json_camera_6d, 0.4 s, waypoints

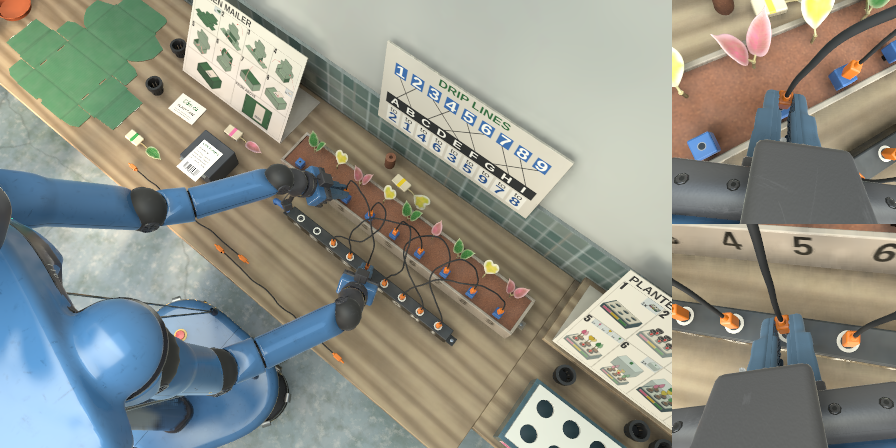R 80 124 1488, 26 -38 89, 93 34 -12, 11. L 15 -88 1514, 69 9 71, 25 90 -36, 11. Base. Camera 1510, 0 -35 -94
{"right": {"position": [0.080, 0.124, 1.488], "rotation": [0.259, -0.861, -0.438, 0.931, 0.343, -0.125], "gripper": 0.011}, "left": {"position": [0.015, -0.088, 1.514], "rotation": [0.675, -0.428, -0.600, 0.249, 0.899, -0.360], "gripper": 0.011}, "base": [0.000, 0.000, 0.000]}

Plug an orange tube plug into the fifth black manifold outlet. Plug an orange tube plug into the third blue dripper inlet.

{"right": {"position": [0.080, 0.130, 1.503], "rotation": [0.259, -0.862, -0.436, 0.931, 0.344, -0.125], "gripper": 0.000}, "left": {"position": [0.016, -0.082, 1.529], "rotation": [0.676, -0.428, -0.599, 0.249, 0.899, -0.361], "gripper": 0.000}, "base": [0.000, 0.000, 0.000]}
